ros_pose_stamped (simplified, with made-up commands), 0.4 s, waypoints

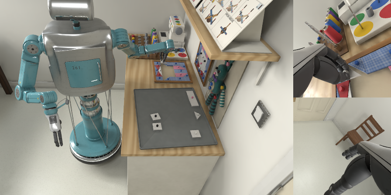R 422 -185 47, 0 0 -100, 100 0 0, 96, tips 15 -12 123, 21 106 124, 4 106 125. L -162 648 65, 0 0 -100, 100 4 0, 6, tips 14 -36 125, 24 -57 126, 6 -58 126. Base. Camera 1211 4 986, -69 26 -67, 30 95 6
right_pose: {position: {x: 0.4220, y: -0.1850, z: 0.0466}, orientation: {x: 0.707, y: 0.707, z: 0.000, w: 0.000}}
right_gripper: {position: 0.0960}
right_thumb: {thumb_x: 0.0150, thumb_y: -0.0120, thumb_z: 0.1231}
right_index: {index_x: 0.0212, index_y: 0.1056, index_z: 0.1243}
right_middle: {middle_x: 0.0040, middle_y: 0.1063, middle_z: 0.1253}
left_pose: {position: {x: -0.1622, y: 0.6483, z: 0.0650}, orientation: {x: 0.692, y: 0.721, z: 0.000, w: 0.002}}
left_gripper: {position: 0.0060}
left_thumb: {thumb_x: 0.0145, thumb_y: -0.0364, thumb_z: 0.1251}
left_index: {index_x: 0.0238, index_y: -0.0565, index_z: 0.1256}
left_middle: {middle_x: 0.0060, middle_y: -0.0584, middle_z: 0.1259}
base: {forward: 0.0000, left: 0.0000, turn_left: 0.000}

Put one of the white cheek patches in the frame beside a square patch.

right_pose: {position: {x: 0.4224, y: -0.1849, z: 0.0466}, orientation: {x: 0.707, y: 0.707, z: 0.000, w: 0.000}}
left_pose: {position: {x: -0.1690, y: 0.6512, z: 0.0557}, orientation: {x: 0.667, y: 0.745, z: -0.002, w: 0.001}}
left_gripper: {position: 0.0000}
left_thumb: {thumb_x: 0.0141, thumb_y: -0.0433, thumb_z: 0.1231}
left_index: {index_x: 0.0231, index_y: -0.0536, index_z: 0.1246}
left_middle: {middle_x: 0.0059, middle_y: -0.0548, middle_z: 0.1246}
base: {forward: -0.0001, left: 0.0000, turn_left: 0.000}
